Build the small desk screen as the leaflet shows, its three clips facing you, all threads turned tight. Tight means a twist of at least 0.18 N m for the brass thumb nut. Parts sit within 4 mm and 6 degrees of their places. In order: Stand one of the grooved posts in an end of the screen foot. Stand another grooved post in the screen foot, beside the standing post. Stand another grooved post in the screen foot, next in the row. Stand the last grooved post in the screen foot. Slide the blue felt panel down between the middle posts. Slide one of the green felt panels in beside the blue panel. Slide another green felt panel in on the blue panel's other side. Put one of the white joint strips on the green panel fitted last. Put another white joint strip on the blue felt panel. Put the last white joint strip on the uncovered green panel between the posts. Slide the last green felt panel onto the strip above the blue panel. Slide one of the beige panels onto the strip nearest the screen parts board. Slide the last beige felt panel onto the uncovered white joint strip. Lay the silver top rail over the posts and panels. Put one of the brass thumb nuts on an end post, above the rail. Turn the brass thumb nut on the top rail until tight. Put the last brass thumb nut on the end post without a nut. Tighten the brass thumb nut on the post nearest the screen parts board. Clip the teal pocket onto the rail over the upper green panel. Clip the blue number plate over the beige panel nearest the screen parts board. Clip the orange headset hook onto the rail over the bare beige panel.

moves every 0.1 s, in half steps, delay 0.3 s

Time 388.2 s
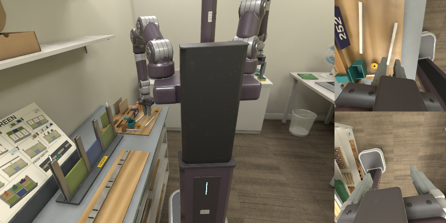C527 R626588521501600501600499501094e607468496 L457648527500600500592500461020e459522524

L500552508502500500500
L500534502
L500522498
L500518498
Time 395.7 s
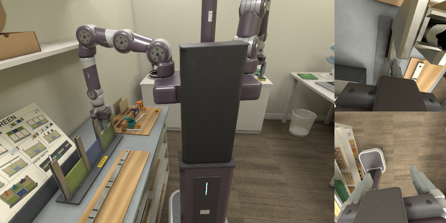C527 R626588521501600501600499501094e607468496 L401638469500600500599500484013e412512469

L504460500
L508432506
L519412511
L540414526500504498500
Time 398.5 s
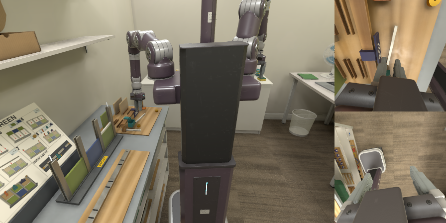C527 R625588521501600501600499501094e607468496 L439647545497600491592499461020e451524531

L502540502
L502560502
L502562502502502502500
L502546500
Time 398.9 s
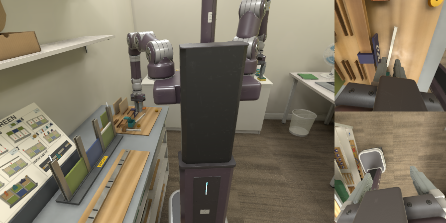C527 R626588521501600501600499501094e607468496 L439650545497600491592499461020e451526531

L502530498
L500522498
L500516496
hold
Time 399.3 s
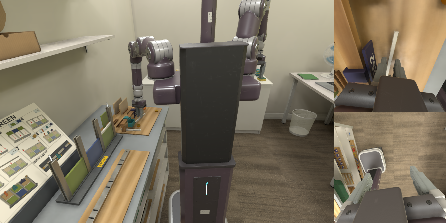C527 R625588521501600501600499501094e607468496 L439662546496600492592500461020e452539532

L500500498
hold
L500498498500500500487
hold
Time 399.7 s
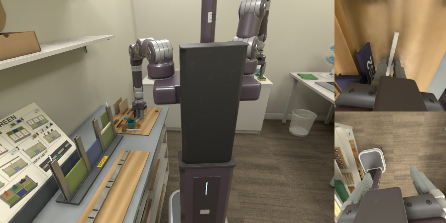C527 R625588521501600501600499501094e607468496 L439665545496600492592500461020e452542531

hold
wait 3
L502478500
L502456498
L499434484502498496500
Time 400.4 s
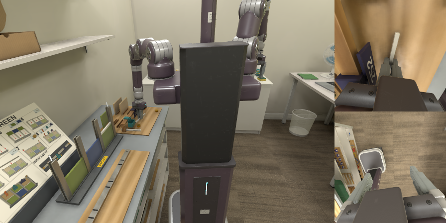C527 R625588521501600501600499501094e607468496 L439665545496600492592500461008e452542531

L496422464504496492500
L490422436506496492500
L487430411506494492500
L482436391504494496500
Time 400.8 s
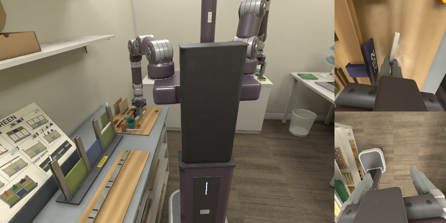C527 R626588521501600500600499501094e607468496 L439655544498600493592499461008e449528530

L479442379502492498500
L477446373500492500500
L471446373500492500500
Re502500500 L465446376500494502500e440448401
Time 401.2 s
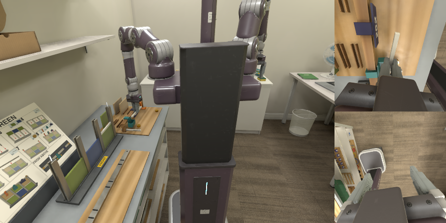C527 R625588521501600500600499501094e607468496 L436640525502600497594497465008e439512518

L463446376502494502500
L457448378500492504500
L453448377500492504500
L449448379500492504500
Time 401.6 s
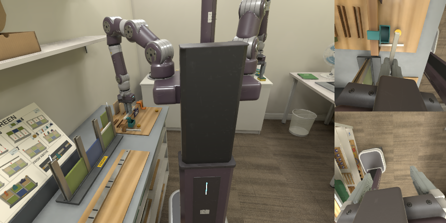C527 R625587521500600501600500501094e608468496 L430629498502600499595498470008e426501497

L447450383498494504500
L446452393498494504500
L444454403498494502500
L442456403496494502500
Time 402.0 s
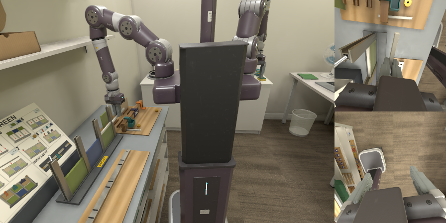C527 R625587521501600501600499501094e607468496 L419618473500600501597501475008e423490470

L436456394490492501500
L434462390486492499500
L438474397486494499500
L453494421
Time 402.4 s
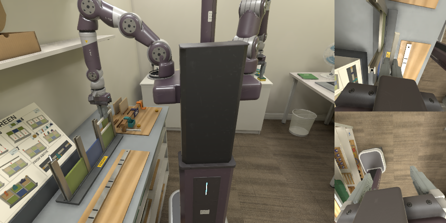C527 R625587521501600501600499501094e607468496 L408609452498600499598502479008e427484454

L473514453496498500500
L487518481
L496510494
hold
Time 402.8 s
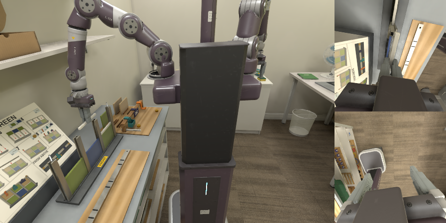C527 R625587521501600501600499501094e607468496 L397605435499600492598499483008e427485447

hold
hold
hold
L502508502498498500500
